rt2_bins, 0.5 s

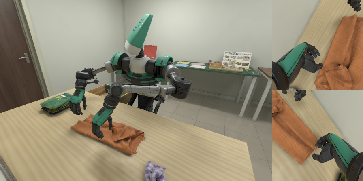R 550 -140 866, -13 -4 -99, 93 35 -13, 30, tips 15 24 124, 21 70 126, 4 70 125, -12 70 121, -28 72 109. L 612 121 872, -17 9 -98, -85 50 19, 30, tips 15 -24 124, 21 -69 125, 4 -69 125, -13 -70 122, -28 -72 110. Base. Camera 947 515 1286, -78 -50 -38, -53 84 -1

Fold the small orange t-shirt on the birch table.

0 111 123 127 134 118 181 174 128 128 128 128 128 128 128 128 128 128 128 128 128 128 128 132 94 133 124 123 92 175 128 128 128 128 128 128 128 128 128 128 128 128 128 128 128 128 128 128
